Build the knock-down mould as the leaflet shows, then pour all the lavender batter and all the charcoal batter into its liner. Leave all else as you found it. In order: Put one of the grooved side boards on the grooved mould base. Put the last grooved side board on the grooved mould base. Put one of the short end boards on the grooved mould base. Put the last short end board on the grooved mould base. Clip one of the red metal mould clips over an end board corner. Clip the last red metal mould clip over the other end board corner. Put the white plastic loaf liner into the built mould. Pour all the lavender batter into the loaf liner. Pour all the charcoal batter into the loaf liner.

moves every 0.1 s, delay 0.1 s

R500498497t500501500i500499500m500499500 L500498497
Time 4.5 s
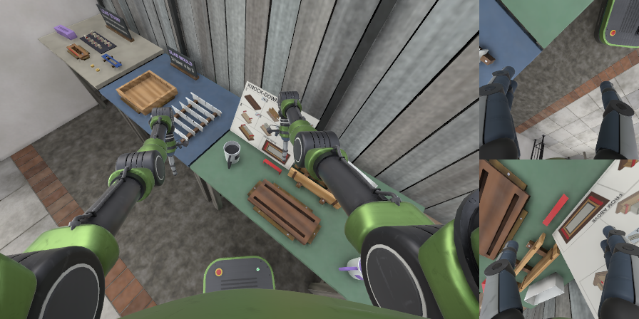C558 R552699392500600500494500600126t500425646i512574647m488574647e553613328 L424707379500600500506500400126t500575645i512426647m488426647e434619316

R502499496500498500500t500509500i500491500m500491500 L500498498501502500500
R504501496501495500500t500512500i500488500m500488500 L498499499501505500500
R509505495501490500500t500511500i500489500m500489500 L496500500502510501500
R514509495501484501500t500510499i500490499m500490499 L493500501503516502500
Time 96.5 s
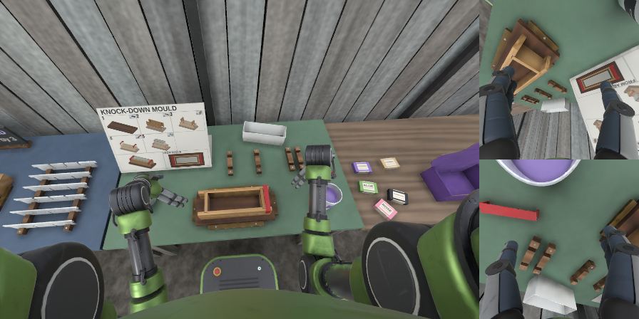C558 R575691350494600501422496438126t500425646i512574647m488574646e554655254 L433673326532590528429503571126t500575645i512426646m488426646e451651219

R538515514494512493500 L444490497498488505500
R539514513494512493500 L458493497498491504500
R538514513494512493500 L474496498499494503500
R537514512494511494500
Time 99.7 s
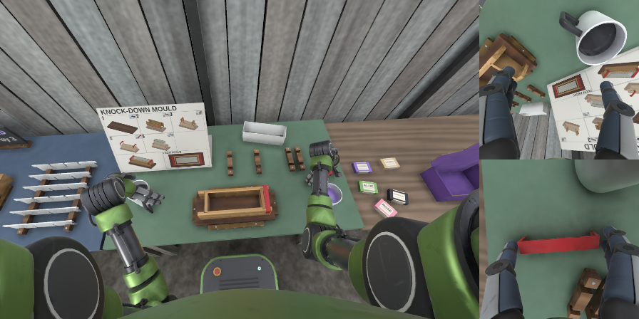C558 R599713358506599488409501460126t500425646i512574647m488574646e559652274 L414670325522593530419500559126t500575645i512426646m488426646e452653228

Ri500495500
Rt500504500i500496500m500495500
Rt500504500i500495500m500495500
Rt500504500m500495500
Rt500504500i500496500m500495500
Rt500499500i500496500m500501500
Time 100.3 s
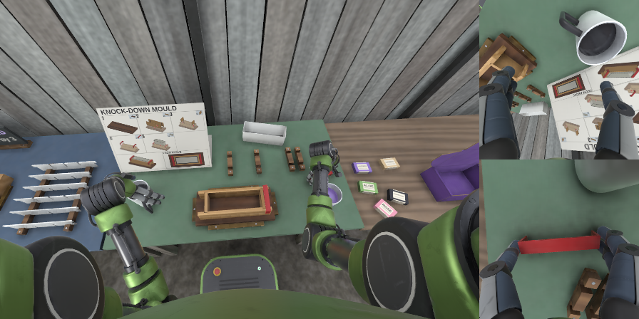C558 R599713358506599488409501460115t500433646i512565647m488564646e559652274 L414670325522593530419500559126t500575645i512426646m488426646e452653228

Rt500501500i500499500m500499500
Rt500515503i500490502m500488502
Rt500532503i500480503m500476503
Rt500542501i500469502m500468502
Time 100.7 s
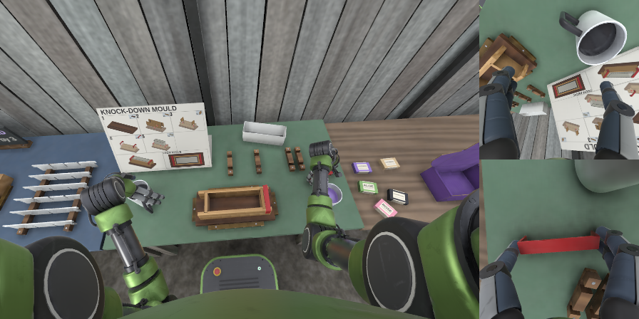C558 R599713358506599488409501460113t500433646i512563647m488564646e559652274 L414670325522593530419500559126t500575645i512426646m488426646e452653228

Rm500467502
Rt500538500i500467501m500465501
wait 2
R500491500 Lt500491500i500509500m500509500
R497482500 Lt500488500i500512500m500512500
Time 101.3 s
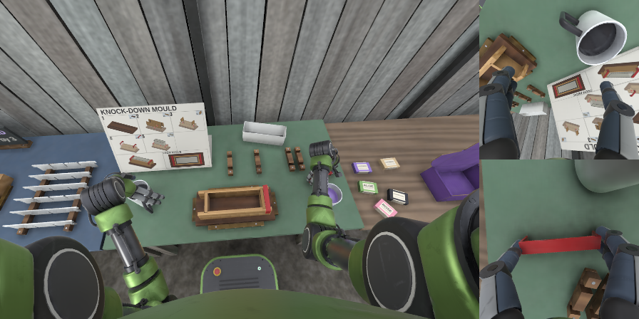C558 R599713358506599488409500460109t500438646i512563647m488564646e559652274 L414670325522593530419500559126t500575645i512426646m488426647e452653228

R484473501500497500500 Lt500488500i500512500m500512500
R467470501500493500500 Lt500489500i500511500m500511500
R450471503500488500500 Lt500489500i500511500m500511500
R438474504499485500500 Lt500489500i500511500m500511500
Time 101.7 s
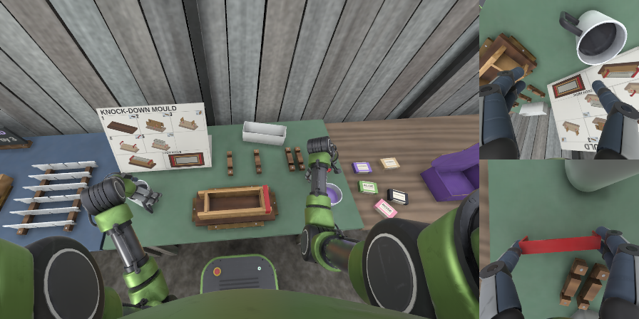C558 R593706358507599488410501456109t500438646i512563647m488564646e558652273 L414670325522593530419500559102t500560646i512441647m488441647e452653228

R432478504499484500500 Lt500489500i500511500m500511500
R429480503499483501500 Lt500489500i500511500m500511500
R429480503500483501500 Lt500489500i500512500m500511500
R429480502500483501500 Lt500489500i500512500m500511500
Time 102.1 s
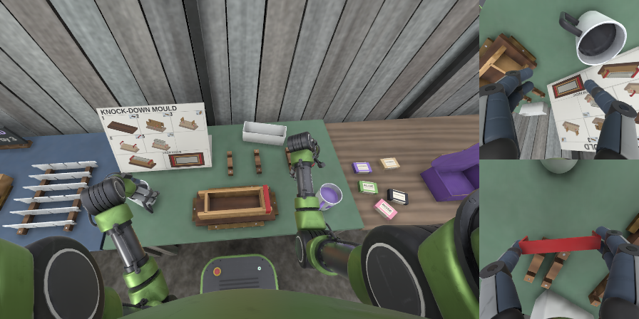C558 R572698360509599489420501441109t500438646i512563647m488564646e554652270 L414670325522593530419500559076t500547646i512454647m488454647e453653228

R429481500500483501500 Lt500489500i500512500m500512500
R429481499500483501500 Lt500488500i500512500m500512500
R428482496499483501500 Lt500497499i500503499m500503499
R428483492500483501500 Lt500485497i500511498m500511498
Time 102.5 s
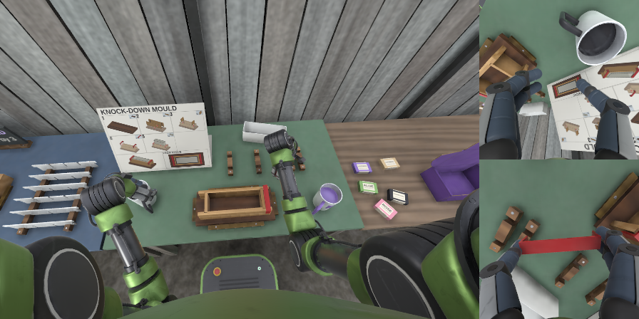C558 R546692361511599491434500425109t500438646i512563647m488564646e549652270 L414670325522593530419500559048t500533646i512468647m488468647e453653228

R429486486499483501500 Lt500498500i500501500m500501500
R431489480500482501500 Lt500486497i500511498m500511498
R432491474500482501500 Lt500502501i500500501m500501501
R434493469500482501500
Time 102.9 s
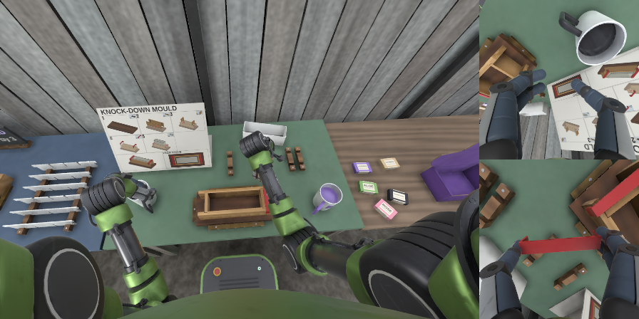C558 R523688356513599493450500413109t500438646i512563647m488564646e545652269 L414670325522593530419500559032t500524644i512475645m488474645e453653228

R435494466500483501500
R436495465500483500500
R436496464500483500500
R436496463500483501500
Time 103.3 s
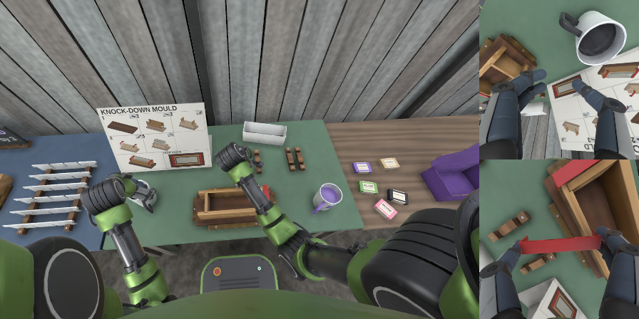C558 R505686347514599495465500406109t500438646i512563647m488564646e543652267 L414670325522593530419500559039t500529645i512472647m488473647e453653228

R437496462500483501500
R438496461500483501500
R438496460500483501500
R438497460499483501500
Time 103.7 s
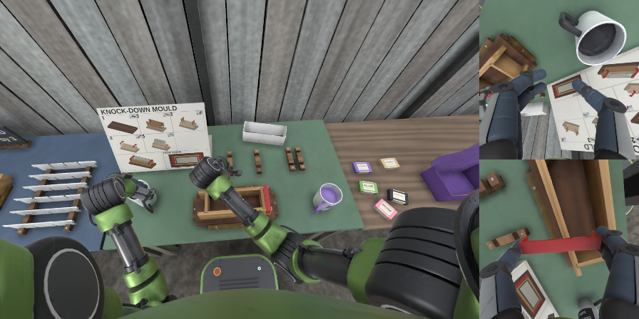C558 R484685335514599499484501401109t500438646i512563647m488564646e538652265 L414670325522593530419500559039t500529645i512472647m488473647e453653228

R440498461499483501500
R445501464500484501500
R460508473500488501500
R475514482
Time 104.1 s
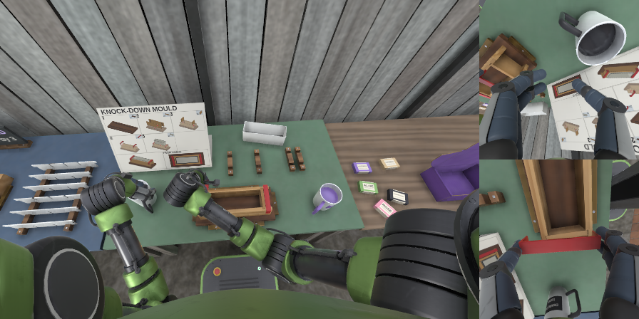C558 R465685324514599501502501400109t500438646i512563647m488564646e531651264 L414670325522593530419500559039t500529645i512472647m488473647e453653229

R489513491
hold
hold
R501500499
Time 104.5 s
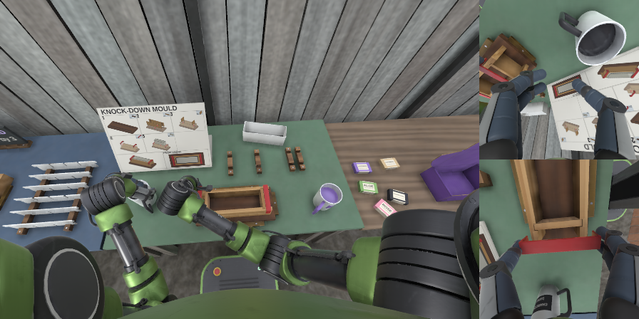C558 R460689321514599501506500400109t500438646i512563647m488564646e529650264 L414670326522593530419500559039t500529645i512472647m488473647e453653229

hold
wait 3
R502499500 L502499499
hold
R502499499
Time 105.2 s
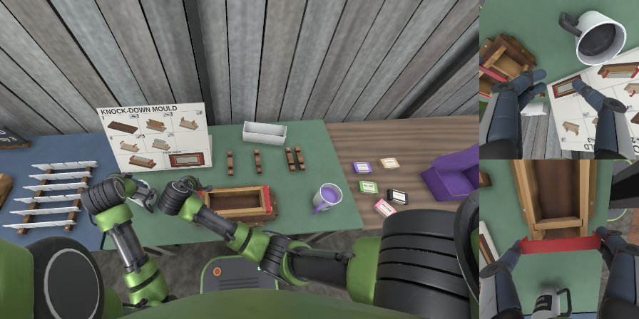C558 R461689321513599501506500400109t500438646i512563647m488564646e529650264 L414670325522593530419500559039t500529645i512472647m488473647e453653228

hold
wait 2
R502502500500499500500
R503505500500498501500
R504507500
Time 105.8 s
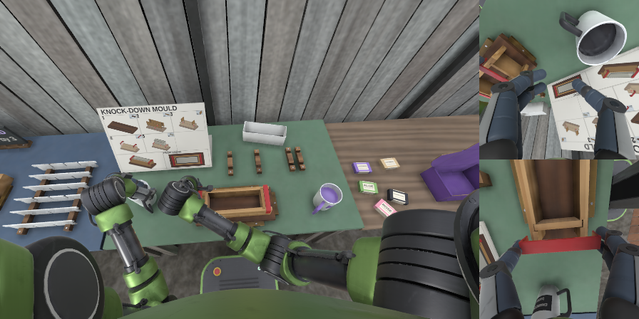C558 R461689321513599501507500400109t500438646i512563647m488564646e530650264 L414670325522593530419500559039t500529645i512472647m488473647e453653228

R503507500
R502506500
R501506500
R501506501500500501500 L501499499
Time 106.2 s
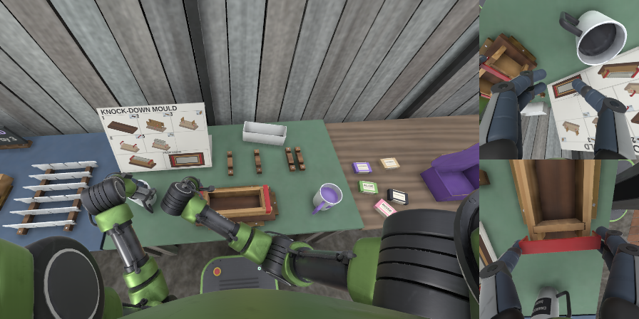C558 R461692321513599501508500400109t500438646i512563647m488564646e531651263 L414670325522593530419500559039t500529645i512472647m488473647e453653228

R501505501
hold
R501503501500500501500
hold
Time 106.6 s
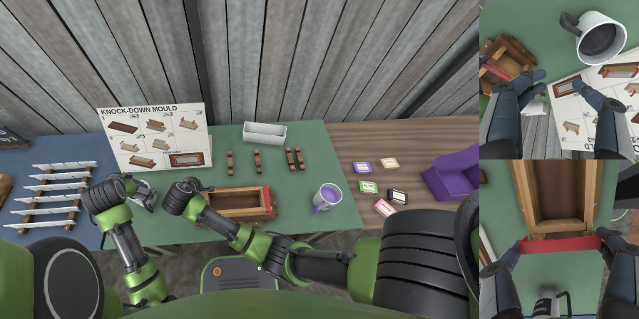C558 R461693322512599501508500400109t500438646i512563647m488564646e531651264 L414670326522593530419500559039t500529645i512472647m488473647e453653229

hold
Rt500536500i500465501m500464501
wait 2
R501501498500501498500t500519502i500483502m500482502
R501499496500501497500t500500501i500500501m500500501
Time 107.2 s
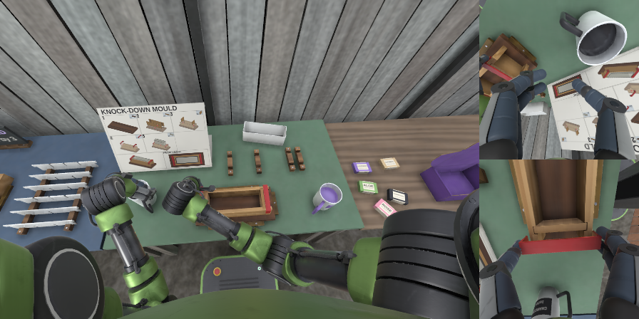C558 R461693322511599501508500400109t500438646i512563647m488564646e531651264 L414670326522593530419500559039t500529645i512472647m488473647e453653229

Rt500499500i500502500m500502500
Rt500498500i500503500m500503500
R501499498t500497500i500503500m500503500
Rt500492500i500508500m500507500
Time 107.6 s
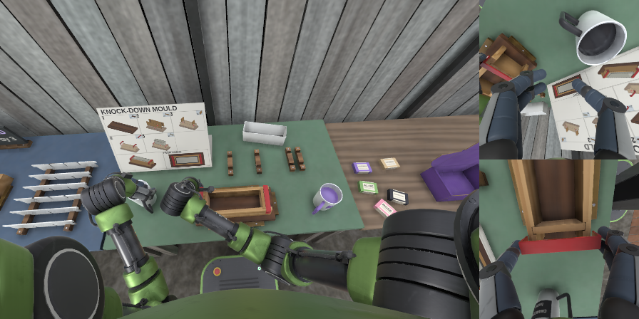C558 R461692321514599501507500400115t500435645i512566647m488567646e531651263 L414670325522593530419500559039t500529645i512472647m488473647e453653228

R501499498500500502500t500491500m500507500
R501499499500500506500t500493500
R502500500500500511500
R503500500499500515500
